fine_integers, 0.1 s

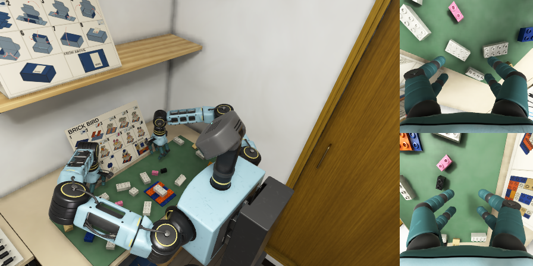R 539 -223 89, 0 0 -100, 100 -1 0, 41, tips 18 -29 131, 19 28 131, -19 28 131, -19 -29 131. L 541 155 107, -1 0 -100, -46 89 1, 72, tips 19 44 131, 19 -44 131, -19 -44 131, -19 44 132. Base. Camera -182 543 1027, 43 -68 -59, -78 -61 14
53897,-22278,8858,22333,22086,27,4095,1826,-2865,13130,1857,2850,13090,-1857,2832,13124,-1857,-2859,13095,54094,15496,10737,7469,-30443,-82,7245,1856,4448,13109,1857,-4417,13084,-1857,-4418,13084,-1857,4444,13161,0,0,0

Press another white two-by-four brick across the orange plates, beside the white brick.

53886,-22260,8863,22334,22089,21,4072,1827,-2891,13159,1857,2818,13099,-1857,2870,13129,-1857,-2825,13144,54858,14514,8974,4246,-31060,36,7328,1856,4475,13140,1857,-4498,13162,-1857,-4498,13162,-1857,4480,13159,-2,0,0
